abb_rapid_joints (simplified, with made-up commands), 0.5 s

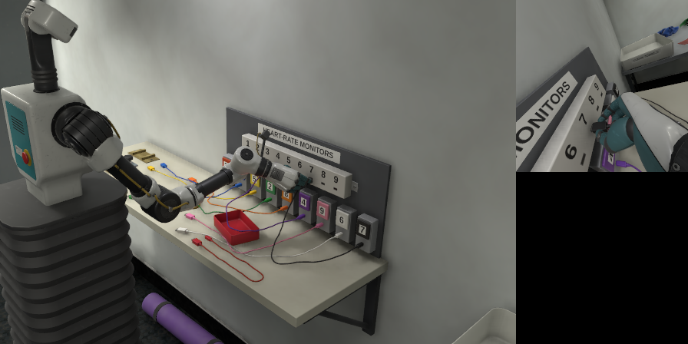R joints 31 1 69 -53 -55 134, 668 -347 1061, 89 -8 -45, -10 -99 -3, 3, tips 11 35 122, 16 62 126, 7 45 63, -10 43 55, -22 42 51. Torso joints 444. Base. Camera -582 -1472 1829, 62 67 -41, 74 -67 1
MoveAbsJ [31.1,0.7,68.5,-53.1,-54.8,133.6], v10, fine, tool0;
g_MoveTo 3.3;
Set_thumb [11.0,35.5,122.3];
Set_index [15.6,62.2,125.8];
Set_middle [6.9,45.3,62.6];
Set_ring [-9.9,43.3,55.3];
Set_little [-21.8,41.9,50.9];
Set_torso [444.5];
Set_base [0.0,0.0,0.0];

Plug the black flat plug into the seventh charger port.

MoveAbsJ [29.1,1.4,71.7,-51.4,-52.3,130.7], v30, fine, tool0;
g_MoveTo 0.0;
Set_thumb [18.3,63.2,110.2];
Set_index [21.4,28.7,109.3];
Set_middle [6.8,45.4,62.6];
Set_ring [-10.0,43.2,55.2];
Set_little [-21.4,41.9,51.0];
Set_base [0.2,-0.1,0.0];
